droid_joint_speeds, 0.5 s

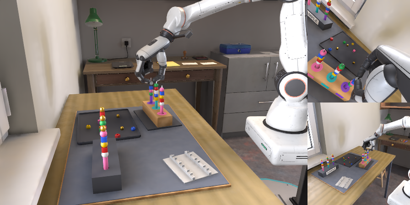R joints 18 4 107 20 51 -73, 615 -76 141, 1 0 -100, 93 37 0, 1, tips 25 51 155, 26 81 157, 9 64 89, -14 61 80, -31 59 72. Torso joints 329. Base. Camera 623 981 427, -2 -94 -33, -100 2 0

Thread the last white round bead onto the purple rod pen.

[0.00, 0.01, 0.02, 0.02, -0.02, -0.02, 1.00, 0.000, 0.000, 0.000, 0.000, 0.000, 0.000, 0.000, 0.000, 0.000, 0.000, 0.000, 0.000, 0.000, 0.000, 0.000, 0.000, 0.000, 0.000, 0.000]
